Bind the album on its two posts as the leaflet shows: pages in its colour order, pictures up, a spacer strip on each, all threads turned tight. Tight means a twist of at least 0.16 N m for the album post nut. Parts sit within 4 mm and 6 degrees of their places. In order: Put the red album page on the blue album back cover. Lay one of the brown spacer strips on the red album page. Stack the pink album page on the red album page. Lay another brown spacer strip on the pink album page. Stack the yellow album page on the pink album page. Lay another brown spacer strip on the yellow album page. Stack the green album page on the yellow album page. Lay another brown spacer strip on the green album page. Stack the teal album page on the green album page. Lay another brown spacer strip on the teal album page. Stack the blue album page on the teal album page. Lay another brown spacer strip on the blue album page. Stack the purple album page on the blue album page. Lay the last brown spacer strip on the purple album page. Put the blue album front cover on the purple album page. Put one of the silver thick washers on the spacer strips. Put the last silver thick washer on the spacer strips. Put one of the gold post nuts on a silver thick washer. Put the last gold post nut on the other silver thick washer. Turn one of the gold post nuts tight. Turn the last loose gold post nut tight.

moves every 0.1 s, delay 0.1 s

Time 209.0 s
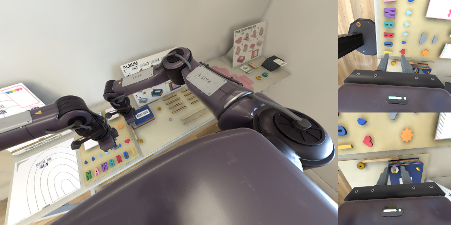C558 R443665331500600500449500586034e509562330 L434644291500600500449500586034e385547244 E469558

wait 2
R502489499
R506479500
R524478504
R545483509e539484519
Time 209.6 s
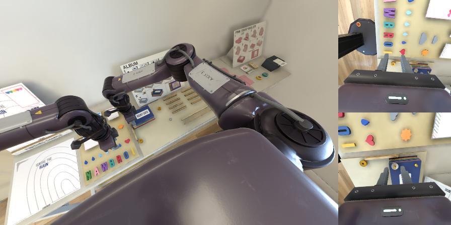C558 R448658332500600500449500586034e515558334 L434644291500600500449500586034e386547244 E469558

R559490512
R566497513
R568501514
R567501513e559494505
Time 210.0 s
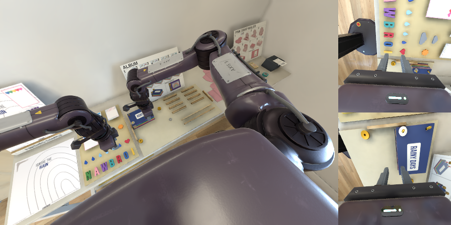C558 R474656338500600500449500586034e541554340 L434644291500600500449500586034e385547244 E469558

R564501512e557492499
R559500512
R545500508
R529500505
